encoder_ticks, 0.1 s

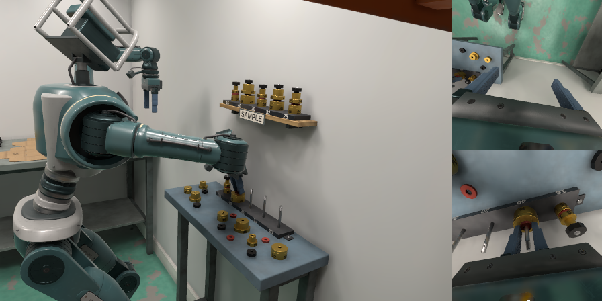R joints 82 27 -92 95 -116 77 -113, 534 -79 57, 34 3 -94, -6 100 0, 23. L joints -3 123 31 123 132 -92 44, 303 286 313, 0 0 -100, 0 100 0, 110. Torso joints 346. Base. Camera -48 -1029 494, 46 85 -25, 88 -47 6
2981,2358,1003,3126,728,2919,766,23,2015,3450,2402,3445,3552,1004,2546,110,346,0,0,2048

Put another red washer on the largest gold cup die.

2982,2359,1003,3127,729,2920,765,38,2016,3450,2402,3445,3552,1004,2546,110,346,0,0,2048
